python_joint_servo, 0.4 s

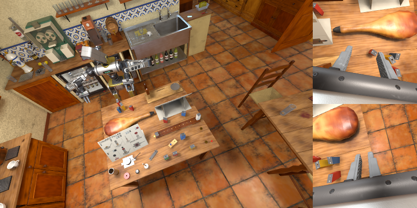R joints 70 63 -44 127 -104 97 47, 429 -247 334, 49 8 -87, 15 -99 -1, 16. L joints 112 67 -84 123 -91 88 49, 429 249 380, 49 -7 -87, -13 -99 0, 57. Torso joints 484. Base. Camera 1364 538 1421, -55 -4 -83, 15 98 -14
right.servo_j([1.220, 1.106, -0.776, 2.224, -1.815, 1.699, 0.824])
right.gripper.move(0.016)
left.servo_j([1.962, 1.177, -1.467, 2.154, -1.582, 1.533, 0.857])
left.gripper.move(0.057)
torso.move(0.484)
base.move(0.000, 0.000, 0.000)

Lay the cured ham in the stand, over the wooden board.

right.servo_j([1.221, 1.107, -0.775, 2.228, -1.815, 1.704, 0.834])
left.servo_j([1.962, 1.172, -1.466, 2.151, -1.582, 1.535, 0.859])
base.move(0.003, 0.000, 0.020)
